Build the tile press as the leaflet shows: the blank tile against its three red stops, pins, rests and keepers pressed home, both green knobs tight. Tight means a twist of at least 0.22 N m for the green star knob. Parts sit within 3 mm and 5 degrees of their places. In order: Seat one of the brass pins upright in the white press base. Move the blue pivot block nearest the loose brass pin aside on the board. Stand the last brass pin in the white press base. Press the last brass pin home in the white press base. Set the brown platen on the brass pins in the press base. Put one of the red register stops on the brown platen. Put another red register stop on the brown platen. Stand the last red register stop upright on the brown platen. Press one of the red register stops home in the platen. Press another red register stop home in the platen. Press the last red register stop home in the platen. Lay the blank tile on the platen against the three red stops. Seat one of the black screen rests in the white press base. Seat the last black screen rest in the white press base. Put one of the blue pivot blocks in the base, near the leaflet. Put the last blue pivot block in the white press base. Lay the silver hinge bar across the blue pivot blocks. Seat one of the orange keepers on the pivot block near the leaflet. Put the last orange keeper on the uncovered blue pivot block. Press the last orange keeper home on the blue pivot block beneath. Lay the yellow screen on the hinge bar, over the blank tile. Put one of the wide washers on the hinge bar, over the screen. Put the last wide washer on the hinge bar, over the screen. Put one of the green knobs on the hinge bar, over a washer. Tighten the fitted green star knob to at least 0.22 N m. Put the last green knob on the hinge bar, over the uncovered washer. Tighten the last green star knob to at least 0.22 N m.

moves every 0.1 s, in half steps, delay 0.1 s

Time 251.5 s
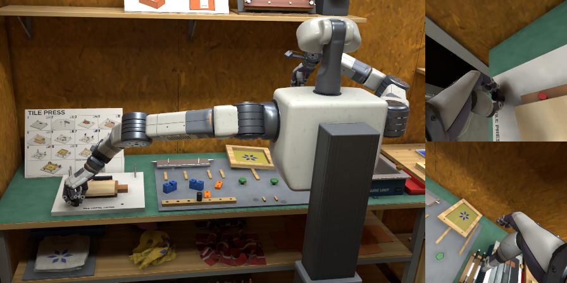C521 R590607709500600500484500599096t515488623i521606624m504606625r487607622l472604602e667590658 L376698623496600499591504542013t515468624i524440625m506440625r490457556l478458551e443608576

L500504500
L500504500
L500504500
L500506500
hold
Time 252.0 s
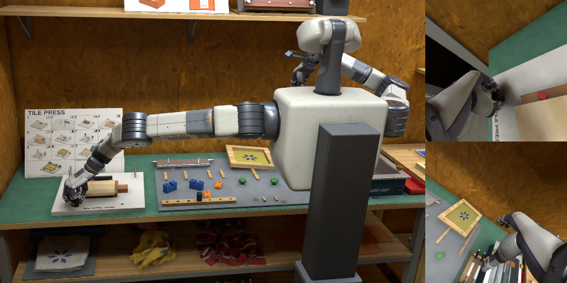C521 R590607708500600500484500599096t515488623i521606624m504606625r487607622l472604602e667590658 L376698623496600499591504542013t515468624i524440625m506441625r490457556l478458551e443608576

L500506500499500498500
Lt501482494i499510497
hold
hold
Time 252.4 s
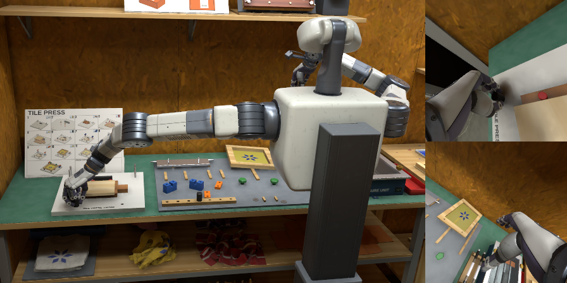C521 R590607708500600500484500599096t515488623i521606624m504606625r487607622l472604602e667590658 L376698623497600499591503542013t515468624i524440625m506441625r490457556l478458551e443609577

hold
L498502501
hold
hold
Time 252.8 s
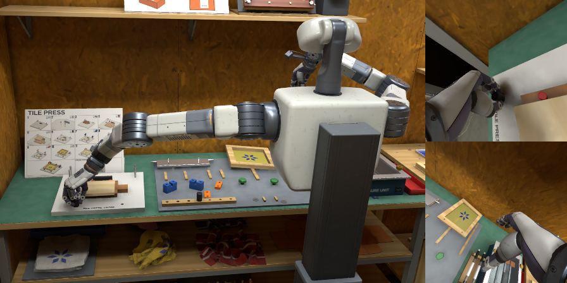C521 R590607708500600500484500599096t515488623i521606624m504606625r487607622l472604602e667590658 L376698623497600499591503542013t515468624i525440625m506440625r490457556l478458551e443609577

hold
L500502500
Lt503478492i497511496m499511495
L500500500t504469487i496515494m499515493
L500500500501500502500t504468486i497516493m499516492
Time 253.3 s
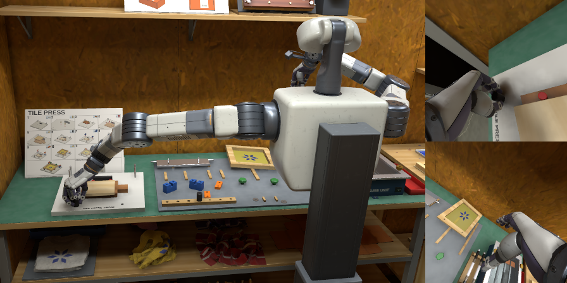C521 R590607708500600500484500599096t515488623i521606624m504606625r487607622l472604602e667590658 L376698623497600498591503542012t514468624i524440625m506441625r490457556l478458551e443609576

L500504500t504467486i497517493
L499508498
L500512500
L500518500
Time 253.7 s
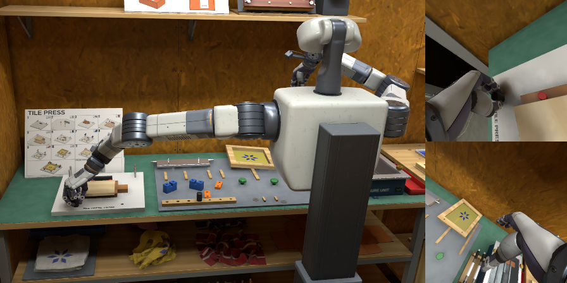C521 R590607708500600500484500599096t515488623i521606624m504606625r487607622l472604602e667590658 L376698623496600499591504542011t514467624i524440625m505441625r490457556l478458551e443609576

L500522500
L500526500
L498530501
L498532501
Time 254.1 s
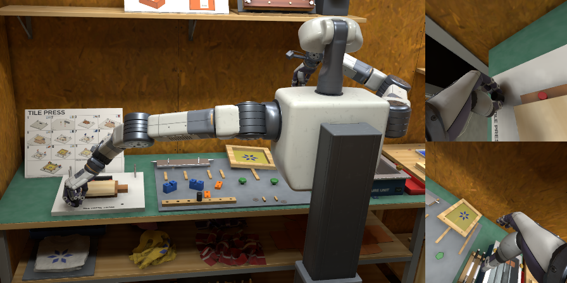C521 R591607708500600500484500599096t515488623i521606624m504606625r487607622l472604602e667590658 L376699623495600499591504542011t514467624i524440625m505441625r490457556l478458551e443609577

L498524501
L498514501
L498506501
L498500501t504475490i498513495m500512494
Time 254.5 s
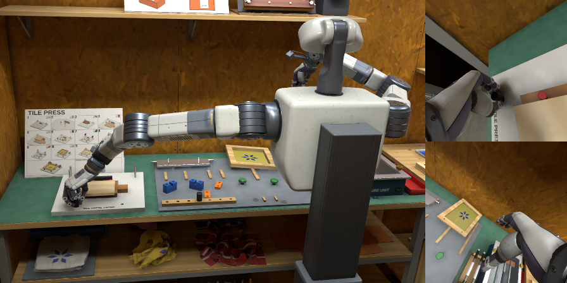C521 R591607708500600500484500599096t515488623i521606624m504606625r487607622l472604602e667590658 L376699623496600499591504542011t514467624i524440625m505441625r490457556l478458551e444609577

L500498500t501491498i499504499m500504499
L500496500t500501500i500499500m500499500
Lt500503500i500497500m500497500
L500496500t500504499i500495499m500495499
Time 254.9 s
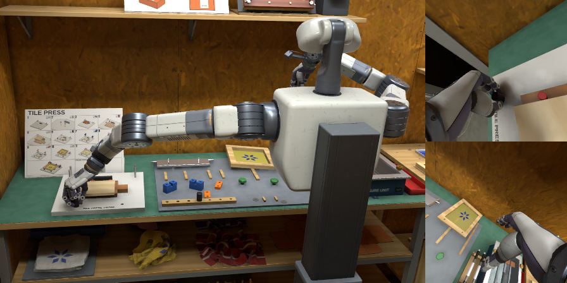C521 R590607709500600500484500599096t515488623i521606624m504606625r487607622l472604602e667590658 L376698623496600499591504542015t514469624i524438625m505439625r490457556l478458551e443609576

Lt501505500i499494500m501494500r500502504l500502504
L500496500t501503500i499496500r500501503l500501503
Lr500502507l501502506
Lm501499500r500500504l501500503
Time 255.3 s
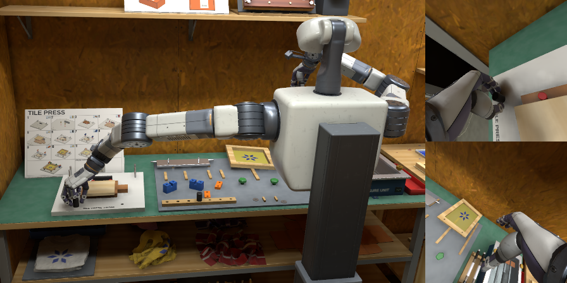C521 R590607709500600500484500599096t515488623i521606624m504606625r487607622l472604602e667590658 L376698623496600499591504542025t515474624i524433625m505433625r490458559l478459554e443608576

Lr500500504l500500503
Lr500500502l500500502
Lr500500502
L499494498
L499482498r500500501l501500501
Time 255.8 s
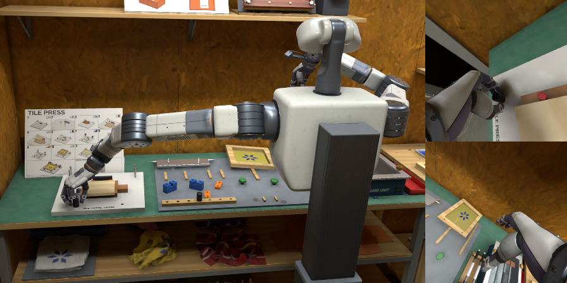C521 R590607709500600500484500599096t515488623i521606624m504606625r487607622l472604602e667590658 L376698623496600499591504542026t515474624i523433625m506433625r490459564l478460558e443608576

L507464501500506500500t500504500i500496500m500496500r500501501
L525444505500512500500
L549432508500520500500r500501501l500501501
L576432512499524498500
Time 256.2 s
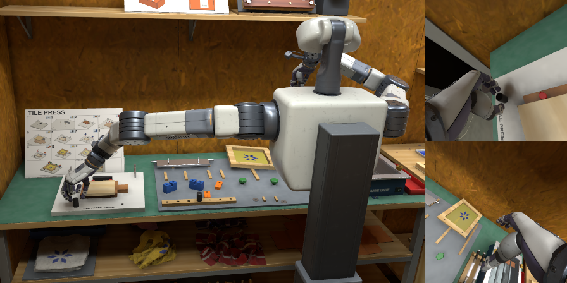C521 R590607709500600500484500599096t515488623i521606624m504606625r487607622l472604602e667590658 L378692623496600499592504538031t515476624i523430625m506430625r490459565l479460559e442605571

L596442515499528498500
L606454516499528498500
L611466518499528498500
L616476518501528497500
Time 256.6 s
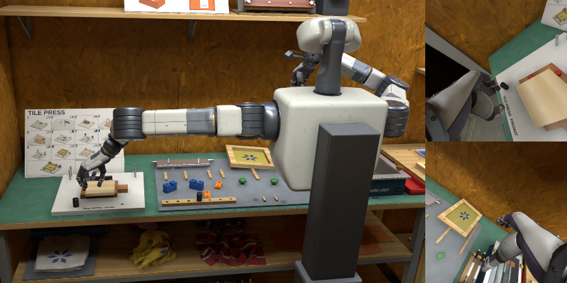C521 R590607708500600500484500599096t515488623i521606624m504606625r487607622l472604602e667590658 L395680626496600499597504522033t515478624i523429625m506429625r490460566l478461560e441598558

L617482520501528497500
L619484519499528498500
L617488520499528498500
L619494519499528498500
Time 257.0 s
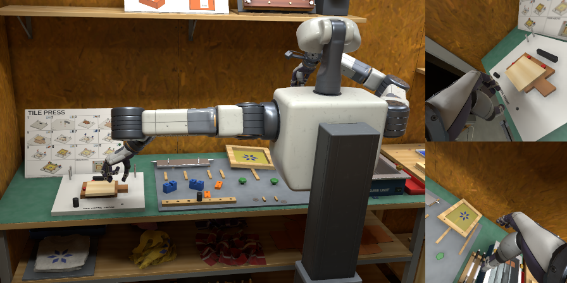C521 R590607708500600500484500599096t515488623i521606624m504606625r487607622l472604602e667590658 L417675629497600500600503504033t515478624i523429625m506429625r490460566l478461560e441596553

L619498519498528496500
L617500520500528496500
L619502519501528497500
L618508517499528498500e497512542
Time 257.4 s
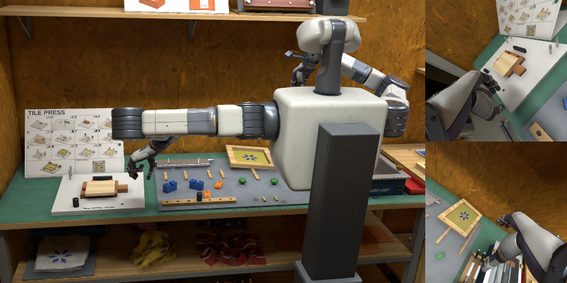C521 R590607709500600500484500599096t515488623i521606624m504606625r487607622l472604602e667590658 L440674633498600500599502485033t515478624i523429625m506429625r490460566l478461560e441597555

L617512520499528498500e499512555
L615514521499528498500e503520562
L614520519499528498500e505526565
L616526518499528498500
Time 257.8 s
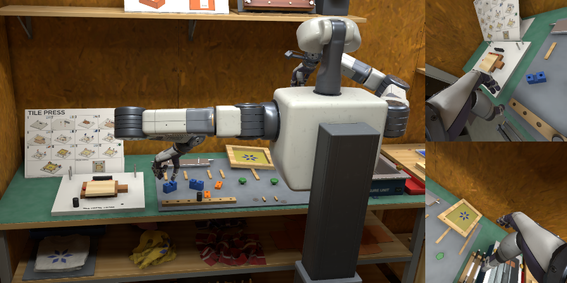C521 R590607709500600500484500599096t515488623i521606624m504606625r487607622l472604602e667590658 L462676637498600500594502467033t515478624i523429625m506429625r490460566l478461560e441600565

L609536517501528497500
L601546517501526497500
L581552512499524498500
L551552507499518498500
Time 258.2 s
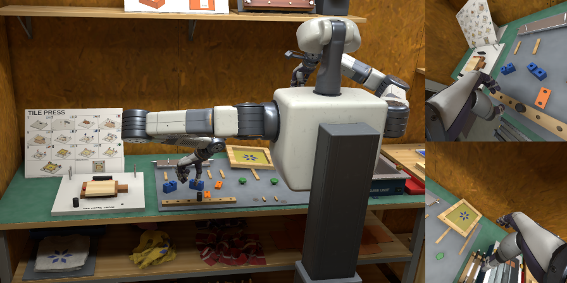C521 R590607709500600500484500599096t515488623i521606624m504606625r487607622l472604602e667590658 L484683640500600500586501450033t515478624i523429625m506429625r490460566l478461560e444607579

L524540503500512500500
L507522501
hold
hold
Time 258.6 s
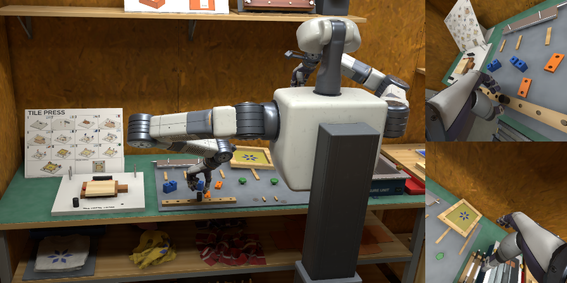C521 R590607709500600500484500599096t515488623i521606624m504606625r487607622l472604602e667590658 L491690641500600500581500442033t515478624i523429625m506429625r490460566l478461560e446612585

hold
hold
L501512502
L501522502499500498500
L501528502e505506509
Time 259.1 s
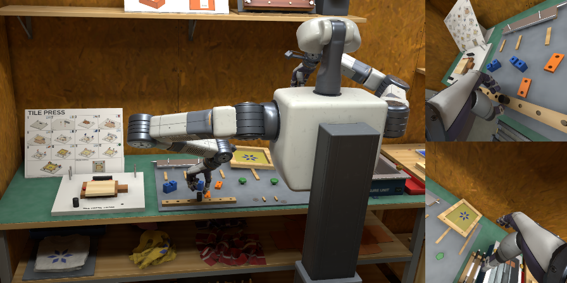C521 R590607709500600500484500599096t515488623i521606624m504606625r487607622l472604602e667590658 L491691641500600500581500442033t515478624i523429625m506429625r490460566l478461560e446613585

L501524502e505504509
L501522502e505506509
L502520499
L500514500
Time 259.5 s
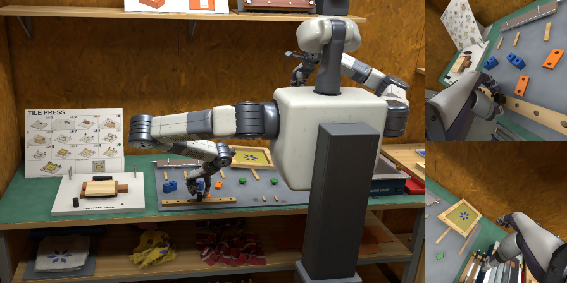C521 R590607709500600500484500599096t515488623i521606624m504606625r487607622l472604602e667590658 L491696642501600500581499442033t515478624i523429625m506429625r490460566l478461560e447614587

hold
L500500500
Lt500496500i500504500m500505500
hold
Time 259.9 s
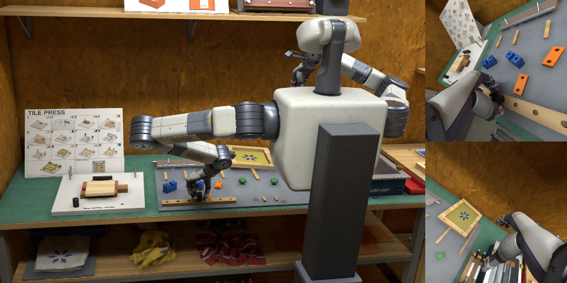C521 R590607709500600500484500599096t515488623i521606624m504606625r487607622l472604602e667590658 L491698642500600500581499442033t515478624i523429625m506429625r490460566l478461560e447615587

Li500504500m500505500
Lt500497500i500504500m500505500
Li500504500m500505500
Lt500497500i500504500m500505500
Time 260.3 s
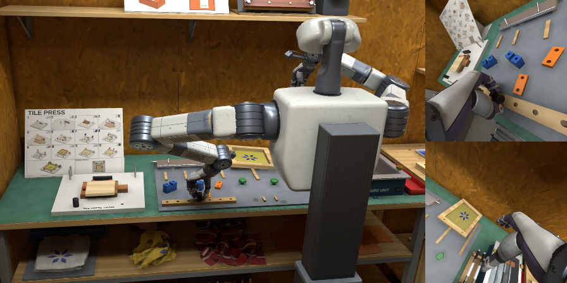C521 R590607709500600500484500599096t515488623i521606624m504606625r487607622l472604602e667590658 L491698642500600500581499442024t515474624i523434625m506435625r490460566l478461560e447615587

Lt500497500i500504500m500505500
Lt500497500i500504500m500505500
Lt500501500i500504500m500500499
Li500504500m500500499
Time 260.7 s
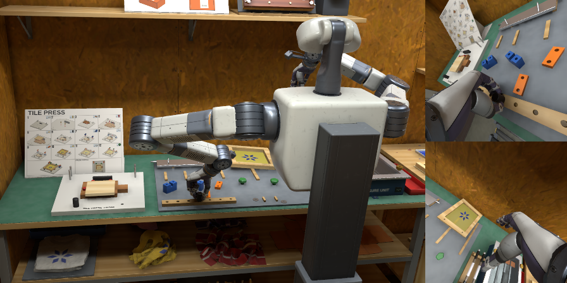C521 R590607709500600500484500599096t515488623i521606624m504606625r487607622l472604602e667590658 L491697642500600500581499442017t515471624i524439625m506440626r490460566l478461560e447615587

Lt500497500i500501500m500503499
Lt501488497i499503498m500507498r500500498l501499498
Li499504498r500500497
Lt501487497i499506498m499507497l501499497
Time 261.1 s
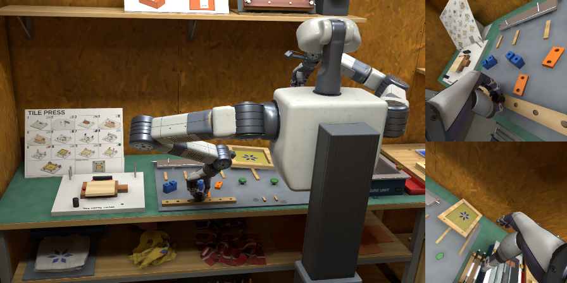C521 R590607709500600500484500599096t515488623i521606624m504606625r487607622l472604602e667590658 L491697642500600500581500442015t515471624i524440625m506441625r490460566l478461559e447615587

Lt501487497m499508497r500500497
Lr500500497l501500498
Ll500500498
Lr500500497l500500498
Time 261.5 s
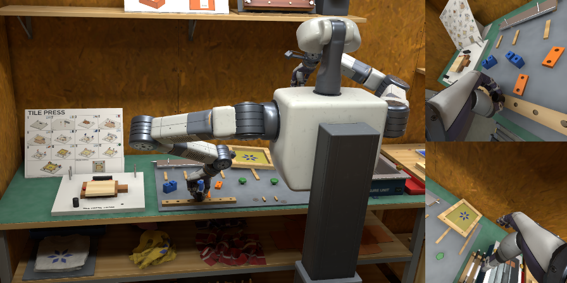C521 R590607709500600500484500599096t515488623i521606624m504606625r487607622l472604602e667590658 L491698642500600500581499442014t515470624i524441625m506441625r490460562l479460556e447615587

L500496500
L500488500r500499497l500499498
L500478500
L500470500
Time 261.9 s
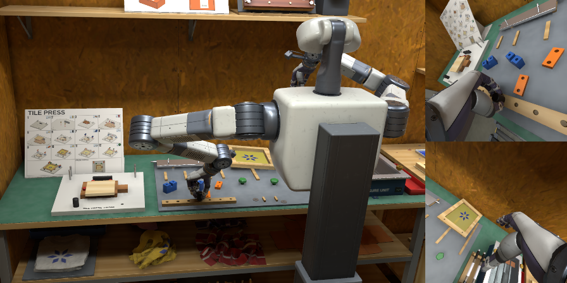C521 R590607709500600500484500599096t515488623i521606624m504606625r487607622l472604602e667590658 L491696642501600500581499442014t515470624i524441625m506441625r490460559l478460554e447614587

L483470498500494500500t500487496r500499498l500499498
L455474492500482500500
L424480488501470502500
L404486485501462502500r500498499
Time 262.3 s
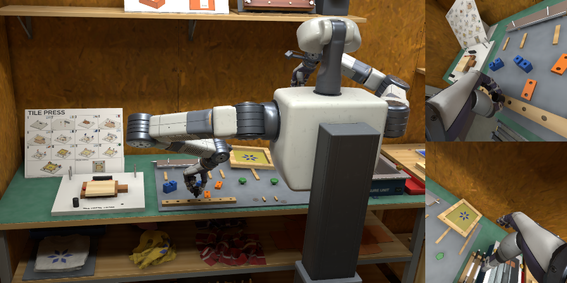C521 R590607709500600500484500599096t515488623i521606624m504606625r487607622l472604602e667590658 L486691641500600500585500448014t515470624i524441625m506441625r490459556l478458551e446612584

L397490484501458502500e485470454
L394492484500456500500e487468459
L392494485500456500500
L391498483499456503500
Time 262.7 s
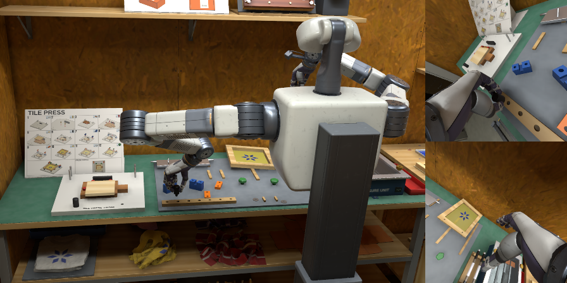C521 R590607708500600500484500599096t515488623i521606624m504606625r487607622l472604602e667590658 L466689638500600500596500474014t515470624i524441625m506441625r490457556l478458551e442606574

L391502483499456503500
L394504484499456503500
L392506485501458502500
L392508485501458502500
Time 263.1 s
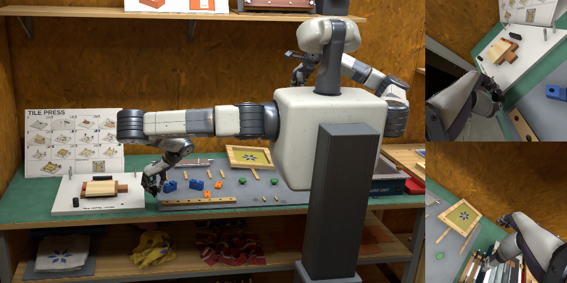C521 R590607708500600500484500599096t515488623i521606624m504606625r487607622l472604602e667590658 L445689635499600500600501503014t515470624i524441625m506441625r490457556l478458551e441603568

L397510484501458502500
L399514485499458503500
L411518486498464501500
L431518489500470500500
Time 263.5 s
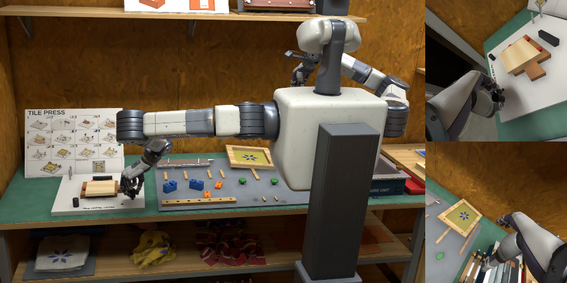C521 R590607708500600500484500599096t515488623i521606624m504606625r487607622l472604602e667590658 L425691632498600500595502531014t515470624i524441625m506441625r490457556l478458551e441603567

L458514493501482502500t500485496i499506498m500509496
L481506499501492502500t500488496i499505498m500508496
hold
hold
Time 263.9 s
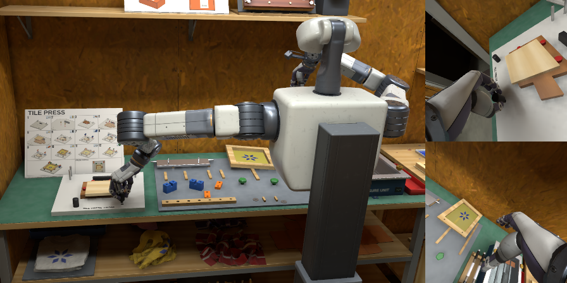C521 R590607709500600500484500599096t515488623i521606624m504606625r487607622l472604602e667590658 L417694630498600499591502541014t515470624i524441625m506441625r490457556l478458551e442605569

hold
hold
L499506498498500501500
L499512498497500499500
L499516498
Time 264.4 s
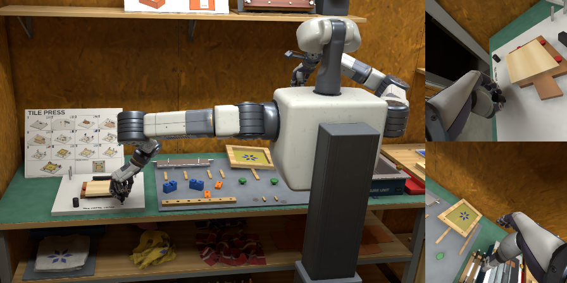C521 R590607709500600500484500599096t515488623i521606624m504606625r487607622l472604602e667590658 L418694630498600499591502541014t515471624i523441625m506442625r490457556l478458551e442605569

L500514500e501500511
hold
Lt501484496m500508497
L500508500t501482495i499505499m499509496
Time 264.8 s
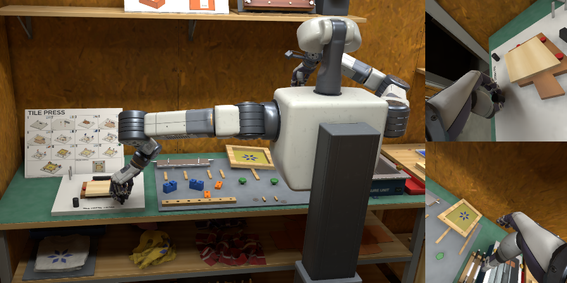C521 R590607708500600500484500599096t515488623i521606624m504606625r487607622l472604602e667590658 L417696630498600498591502541014t515471624i523441624m506442625r490457556l478458551e442605571

Lt501485496i499504499m499508496
Lt500487497
L500500500t501481494i499508497m500511494
L500506500t501477492i499510497m500513494
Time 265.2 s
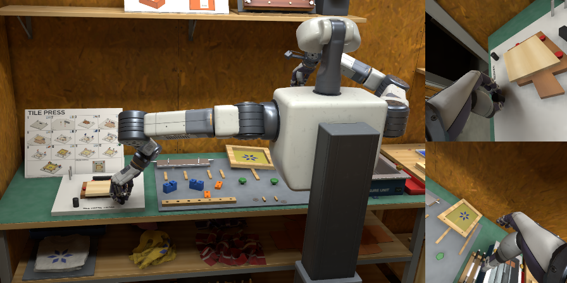C521 R590607709500600500484500599096t515488623i521606624m504606625r487607622l472604602e667590658 L418697630498600498591502541014t515470624i523441625m506442625r490457556l478458551e442605571

L500510500t502476491m500514493
L500512500
L498512501i498510496
L500514500t502474490m498515492
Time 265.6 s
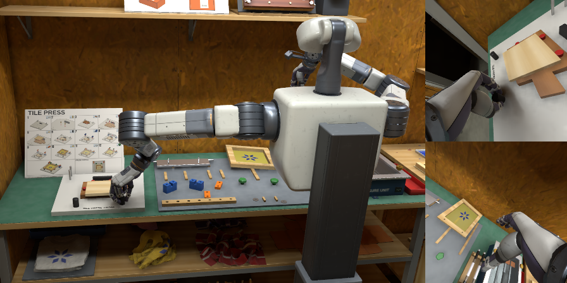C521 R590607709500600500484500599096t515488623i521606624m504606625r487607622l472604602e667590658 L418698630498600498591502541013t515470624i524442625m508441625r490457556l478458551e442606571

L498518501t503471489i497512496m497517492
L499524503t503468487i497513495m497518491
L500528500t504467486m498519490
L501530497t506467486i497515494m501517492
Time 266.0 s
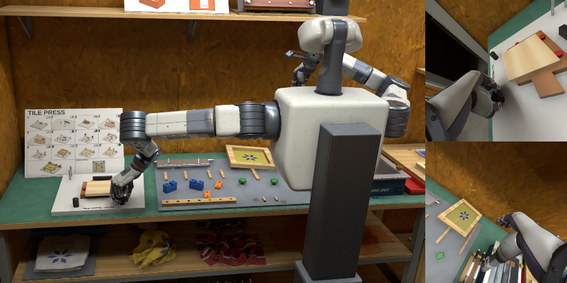C521 R591607708500600500484500599096t515488623i521606624m504606625r487607622l472604602e667590658 L417698630498600499591503541012t513469624i524442625m504442625r490457556l478458551e442606572

L499526498
L499518498
L498510501
L498502501
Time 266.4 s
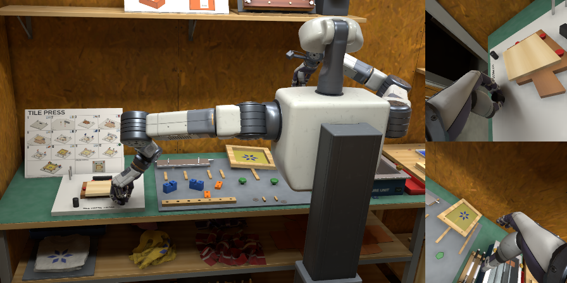C521 R591607708500600500484500599096t515488623i521606624m504606625r487607622l472604602e667590658 L418699630498600499591503541012t514469624i524442625m507441625r490457556l478458551e442606572

L498498501t502482494i498508497m498509496
L498496501t500499500i500501500m500501500
L498496501t500502500i500498500m500498500
L498494501t500504500i500496500m501496500
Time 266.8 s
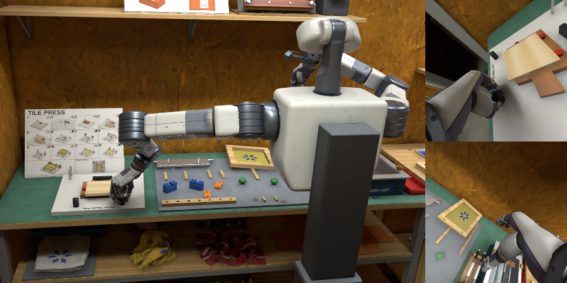C521 R590607709500600500484500599096t515488623i521606624m504606625r487607622l472604602e667590658 L418698630498600498591502541013t514470624i524441625m507441626r490457556l478458551e442606571

Lt501505500i500492500m500491499r500501502l500501501
L500496500m499492499r500503503l500500503
Lt501501500i500495500m499495499r500501505l500501504
Lt500498500m499499500r500501503
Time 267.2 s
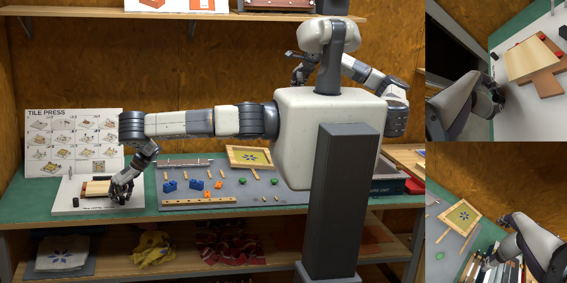C521 R590607709500600500484500599096t515488623i521606624m504606625r487607622l472604602e667590658 L417697630498600498591502541026t515475624i524434626m507433625r490458557l478459552e442606571

Li499500500m500501500r499499505l501502505
Lr500501505l501502503
Lr500501505l501501503
L500498500
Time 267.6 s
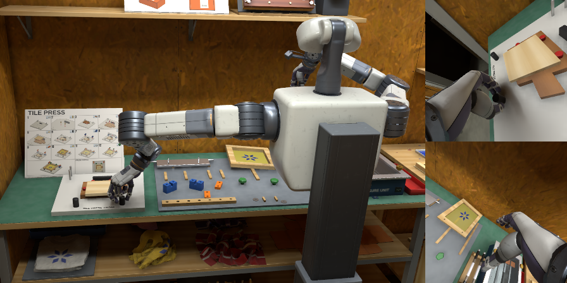C521 R590607709500600500484500599096t515488623i521606624m504606625r487607622l472604602e667590658 L417697630498600498591502541026t515474624i524433625m506432625r490459563l478461558e442605571

L500488500l500500501
L500476500
L500462500
L500452500
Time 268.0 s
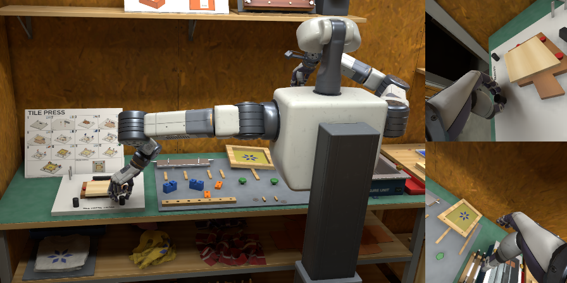C521 R590607709500600500484500599096t515488623i521606624m504606625r487607622l472604602e667590658 L417695630498600498591502541025t515473624i523433625m507433625r490460566l478461559e442605570

L500454500
L500466500
L501480502
L500492500
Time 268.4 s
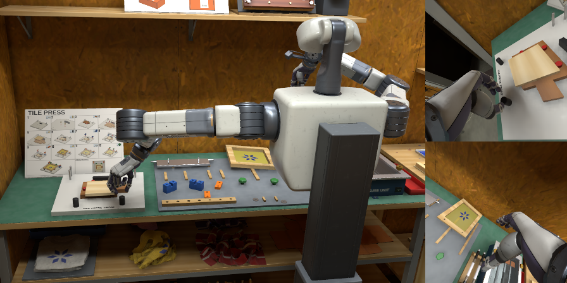C521 R590607708500600500484500599096t515488623i521606624m504606625r487607622l472604602e667590658 L418687630498600498591502541025t515473624i523433625m507433625r490460566l478461559e441602567

hold
hold
hold
hold
B500506497
